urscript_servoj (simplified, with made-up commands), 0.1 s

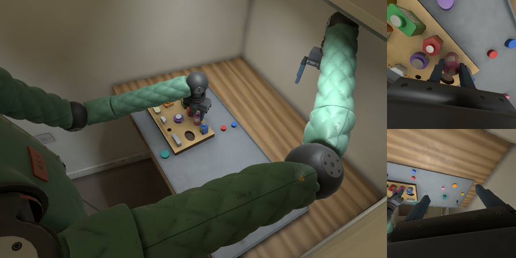R joints 73 15 -66 53 67 -110 13, 974 -127 367, -24 -13 -96, 35 -93 3, 110. L joints 18 20 -27 96 26 -103 53, 712 194 80, 0 0 -100, 43 -90 0, 35. Torso joints 940. Camera 233 -410 1085, 34 46 -82, 79 -61 -1
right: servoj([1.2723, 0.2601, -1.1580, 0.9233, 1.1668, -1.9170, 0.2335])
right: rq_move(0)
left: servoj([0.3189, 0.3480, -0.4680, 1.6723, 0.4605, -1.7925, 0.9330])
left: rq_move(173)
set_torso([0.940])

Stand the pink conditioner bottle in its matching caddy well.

left: servoj([0.3164, 0.3459, -0.4704, 1.6632, 0.4566, -1.7808, 0.9311])
left: rq_move(253)
